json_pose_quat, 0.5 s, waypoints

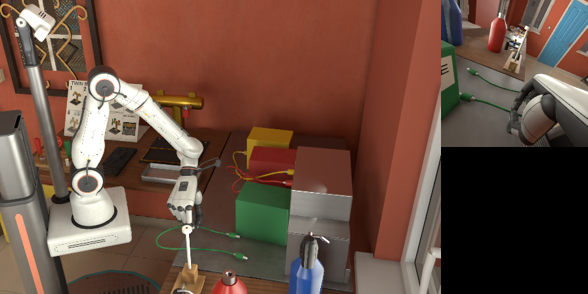R 424 -154 23, 15 -18 -97, -59 -81 6, 0, tips 25 55 155, 27 73 158, 9 64 89, -14 61 79, -31 59 72. Base. Camera 179 -1450 1072, 23 85 -48, 96 -27 -2
{"arm": {"position": [0.424, -0.154, 0.023], "rotation": [0.063, 0.946, -0.303, 0.101], "gripper": 0.000, "thumb": [0.025, 0.055, 0.155], "index": [0.027, 0.073, 0.158], "middle": [0.009, 0.064, 0.089], "ring": [-0.014, 0.061, 0.079], "little": [-0.031, 0.059, 0.072]}, "base": [0.000, 0.000, 0.000]}

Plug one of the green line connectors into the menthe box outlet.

{"arm": {"position": [0.413, -0.136, 0.002], "rotation": [0.052, 0.942, -0.322, 0.078], "thumb": [0.030, 0.086, 0.134], "index": [0.034, 0.042, 0.133]}}
